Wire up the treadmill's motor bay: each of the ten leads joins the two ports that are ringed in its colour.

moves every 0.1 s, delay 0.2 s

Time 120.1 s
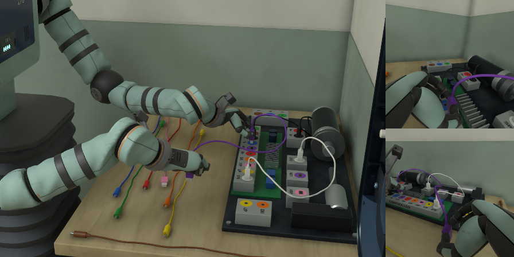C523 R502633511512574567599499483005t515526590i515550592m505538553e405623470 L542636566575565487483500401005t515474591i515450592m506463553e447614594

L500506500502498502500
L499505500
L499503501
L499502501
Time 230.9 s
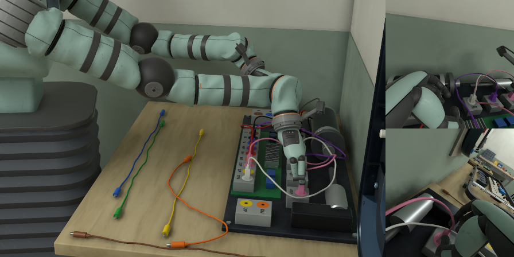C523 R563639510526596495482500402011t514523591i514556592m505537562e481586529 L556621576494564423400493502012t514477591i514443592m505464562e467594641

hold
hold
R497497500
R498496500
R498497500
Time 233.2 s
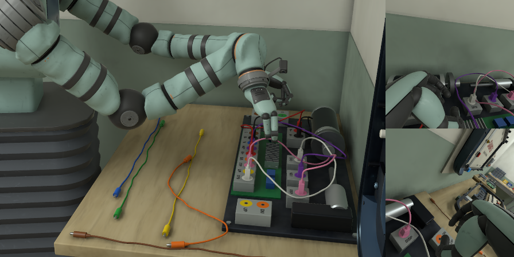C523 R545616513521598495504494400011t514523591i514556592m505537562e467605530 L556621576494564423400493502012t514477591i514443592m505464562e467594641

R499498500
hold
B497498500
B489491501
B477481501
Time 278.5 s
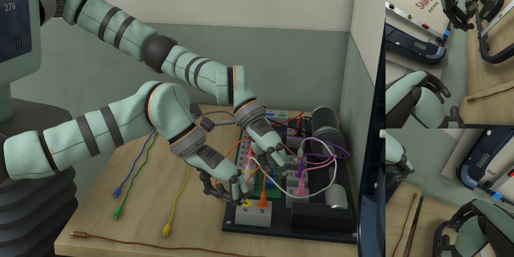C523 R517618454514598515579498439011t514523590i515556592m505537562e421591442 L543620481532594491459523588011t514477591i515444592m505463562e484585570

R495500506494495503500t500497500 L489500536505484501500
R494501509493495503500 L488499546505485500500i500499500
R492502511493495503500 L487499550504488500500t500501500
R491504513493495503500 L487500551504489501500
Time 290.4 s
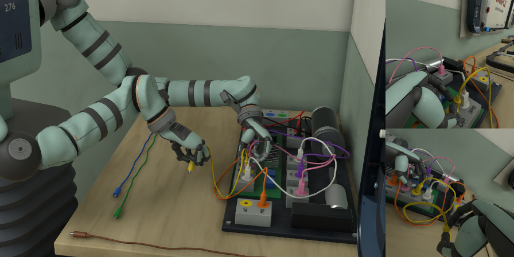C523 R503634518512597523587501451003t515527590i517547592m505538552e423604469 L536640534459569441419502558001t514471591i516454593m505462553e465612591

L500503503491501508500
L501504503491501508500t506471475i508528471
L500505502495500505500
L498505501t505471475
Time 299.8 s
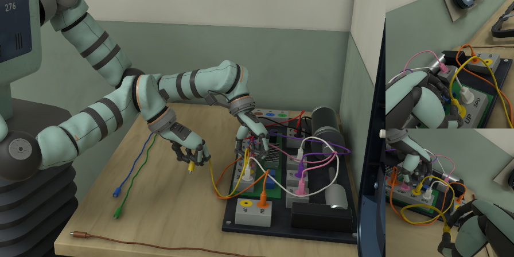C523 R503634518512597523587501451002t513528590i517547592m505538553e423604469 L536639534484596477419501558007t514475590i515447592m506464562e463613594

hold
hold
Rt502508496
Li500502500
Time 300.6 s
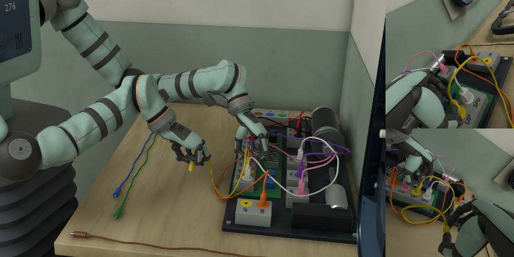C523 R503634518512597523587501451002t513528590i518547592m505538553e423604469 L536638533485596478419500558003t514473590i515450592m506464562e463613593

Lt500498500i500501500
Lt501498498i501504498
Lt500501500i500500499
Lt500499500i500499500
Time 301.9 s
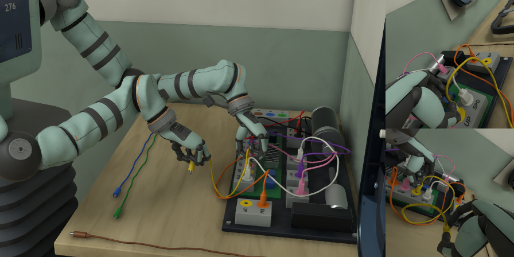C523 R503634518512597523587501451003t515527590i518547592m505538553e423604469 L536638533485597479419500558000t515470590i516452592m506464562e463613593

hold
L499500501t500500501
hold
hold
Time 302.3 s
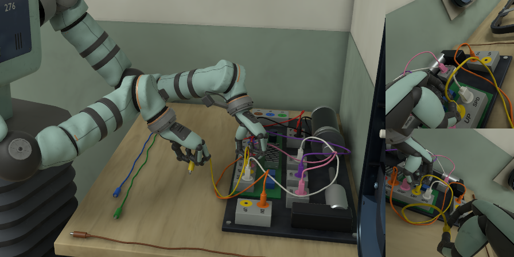C523 R503634518512597523587501451003t515527590i518547592m505538553e423604469 L536639534485597479419501558000t515469590i516452592m506464562e463613594

hold
Li499499500
hold
hold
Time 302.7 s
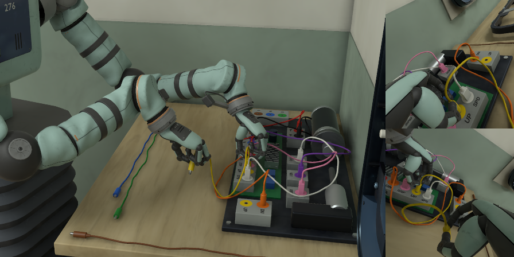C523 R503634518512597523587501451003t515527590i518547592m505538553e423604469 L536639534485597479419500558000t515469590i515452592m506464562e463613594

Lt499500501
Rt503508496i500490494
Lt499501501
hold
hold
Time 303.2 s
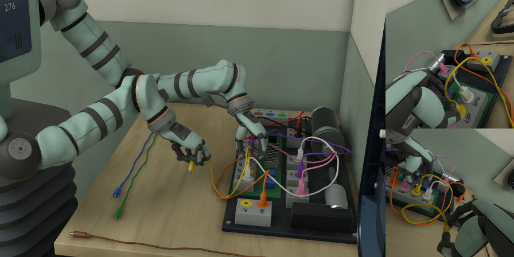C523 R503634518512597523587501451003t516527590i518547592m505538553e423604469 L536639534485597479419500558000t515468590i515451592m506464562e463613594

hold
Li500501500
L499500501
L498501501
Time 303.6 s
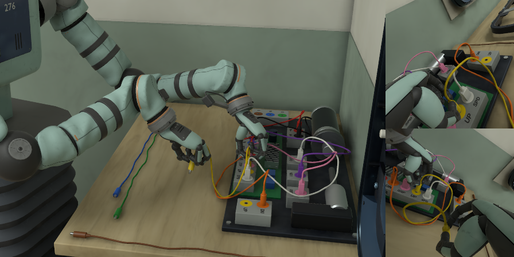C523 R503634518512597523587501451003t516527590i518547592m505538553e423604469 L536639534485597479419500558000t515469590i515451592m506464562e463613594

L498503500t500502502
L499506499
L499507500
L499508500t499502502
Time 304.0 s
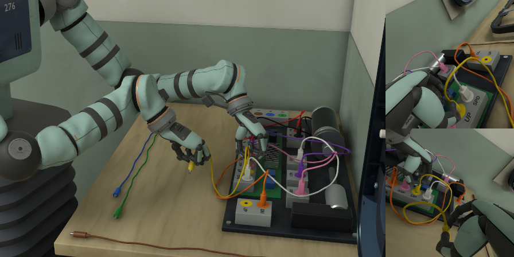C523 R503634518512597523587501451003t517527590i518547592m505538553e423603469 L536639534485597479419501558000t515469590i515452591m506464562e462613594

L499509500
L499508499
Lt498502502
hold
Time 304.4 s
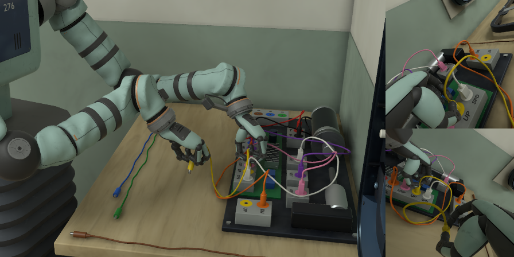C523 R503634518512597523587501451003t517527590i518547592m505538553e423603469 L536641534486597478419501558000t515469590i515452591m506464562e462614594

Lt498503503
Li500500502
hold
Lt497503504i499500502
L498506500t497507504i498495502
L498502500t497513504i498490502
L499498500500500500500t497515504i498488502
L499497500i498491501
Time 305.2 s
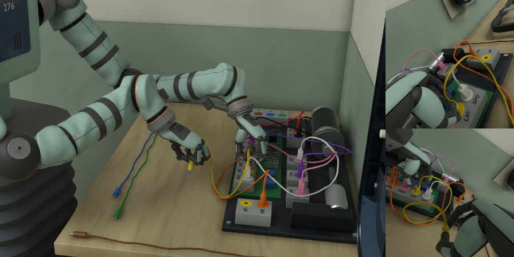C523 R503634518512597523587501451003t517527590i518547592m505538553e423603469 L536641534486597479419501558000t515469590i515451591m506464562e462614594

R499495500501500499500 L499492501t501501498i500499499
R500483497505502496500 L500476504t502496497e505495499
R505471492509504493500 L503459509e512490502
R513468487512504492500 L505456517501500499500
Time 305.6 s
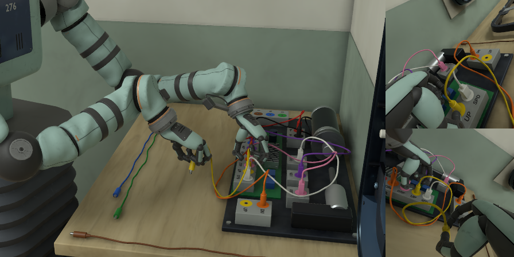C523 R504632518513596524587501451003t517527590i518547592m505538553e423604468 L536639535485597478419501558016t513481592i514442592m506464562e463613594

R521470482513504491500e506488481 L506462521501500499500i500501500
R527472479513505491500e509481477 L506470512499502496500
R530476476513505491500e508483481 L507477497496505494500
R531490476513505490500t502511496i500489493e502492488 L513484479494506494500
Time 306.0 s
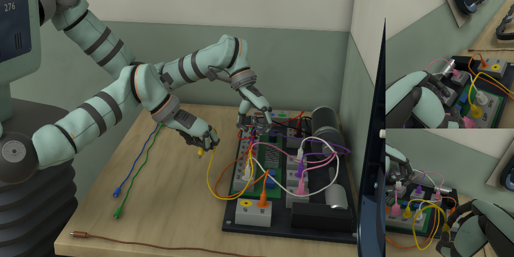C523 R512619513527588540583500445003t517527590i518547592m505538553e425599461 L539622542488597479419502559012t514478590i514443592m506464562e468608599

R529507476512505490500t502513494i500487491 L519492464492507494500
R524524480512504491500t502515493i501486490 L522499457492507494500
R518538484510504492500t501517490i503486490 L522504457492506494500
R512545490507503494500t501519489i503485489 L520510462491507494500
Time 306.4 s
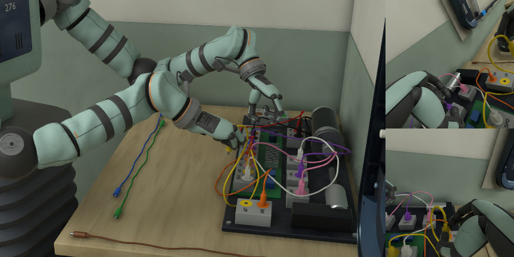C523 R526618503541575553579500439003t518526591i516546592m505538553e425597458 L546617531494595470426515565011t514478590i514444592m506464562e473604590

R507544495t501520488i504484488 L516514469490508493500
R502528497501500499500 L508509482493505495500
Ri504484488
R497500500t500518489i504485489 L498499499
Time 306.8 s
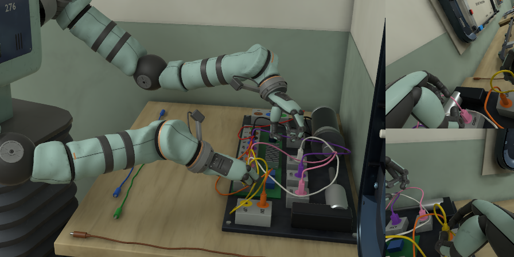C523 R532636499547567558577500437003t519527591i516546592m505538553e424601462 L555621516497591459435530570011t514478590i514444592m506464562e477599580

Rt499514492i503489493m500500499
Rt498509495i502493496
hold
R499499500498501497500
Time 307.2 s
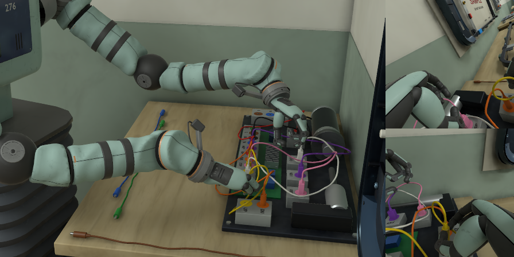C523 R532636499547566558577500437003t519527591i515546592m505538552e423601462 L555622515498591458436531570011t514478590i514444592m506464562e476600580

R499499500495501494500i500491495
R498500499494500492500
R498500499493500491500e495506504
R498500499494500492500
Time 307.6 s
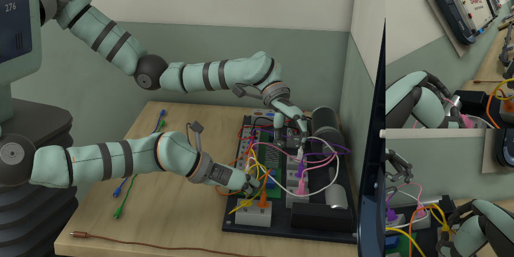C523 R532637499551566554577493436003t517527591i515547592m505538552e422603464 L555622515498591458436531570011t514478590i514444592m506464562e476600580

hold
hold
hold
R499501499505500500500
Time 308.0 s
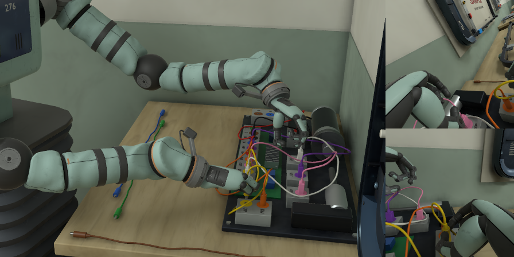C523 R532637499557565550576482437003t517527591i515547592m505538552e421605465 L555622515498591458436531570011t514478590i514444592m506464562e476600580

R499504499509500500500
R499504500507500500500
R499504500
R499503500
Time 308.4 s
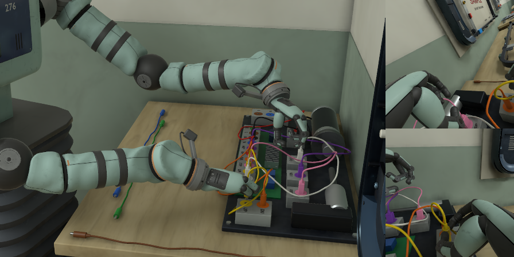C523 R532639499557561555576487436003t517527591i515547592m505538552e420605465 L555622515498591458436531570011t514478590i514444592m506464562e476600580

R498502500
R498501500t499509495i502492495m500500501
R499501500
hold
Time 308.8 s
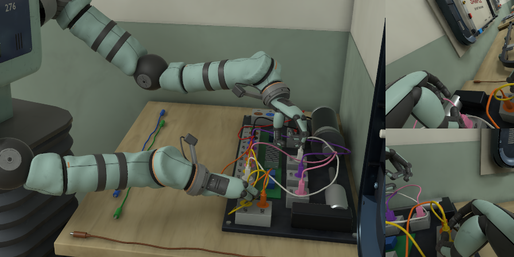C523 R532641499557560556576488436003t517527591i516547592m505538552e420606466 L555622515498591458436531570011t514478590i514444592m506464562e476600580

Rt499512494i501490494
Rt499514493i501489493
Rt500515492i502487492
Rt500517490i503485490
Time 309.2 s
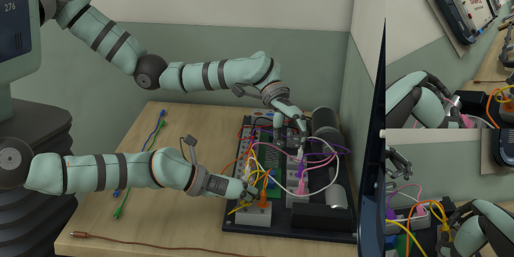C523 R532641499557560556576488436003t517526591i516547592m505538553e421605466 L555622515498591458436531570011t514478590i514444592m506464562e476600580

R498500499t500522486i504482486
R498502499t502528479i506476479
R499504499501499499500t502529478i506476478
R499504499t502530476i506474476
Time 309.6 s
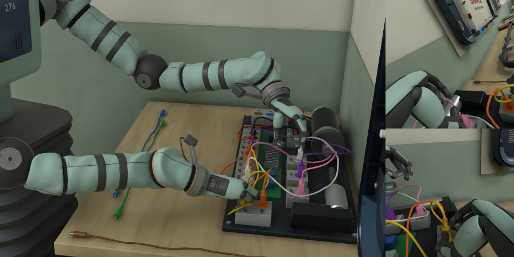C523 R532641499557560556576488436003t517527591i516547592m505538553e420605466 L555622515498591458436531570011t514478590i514444592m506464562e476600580

R499504500500500500500
R499504500
R499504500
hold
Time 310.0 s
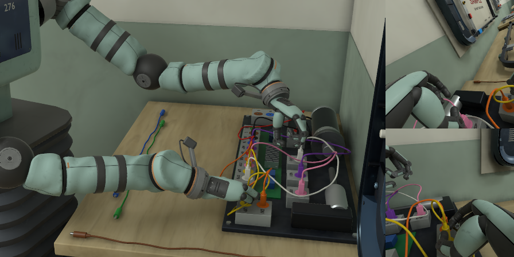C523 R532642499557559557576488436002t518528592i516547592m505538553e421605467 L555622515498591458436531570011t514478590i514444592m506464562e476599580

hold
hold
hold
hold
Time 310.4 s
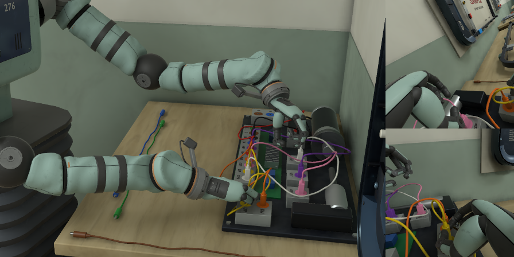C523 R533642499557559557576488436001t519528591i516547592m505538553e421605467 L555622515498591458436531570011t514478590i514444592m506464562e476599580

hold
hold
hold
hold
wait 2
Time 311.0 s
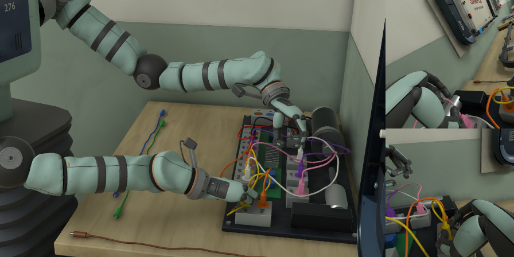C523 R533642499557559557576488436001t519529591i516547592m505538553e421605467 L555622515498591458436531570011t514478590i514444592m506464562e476599580

hold
hold
hold
hold
Rt499527476i507473474
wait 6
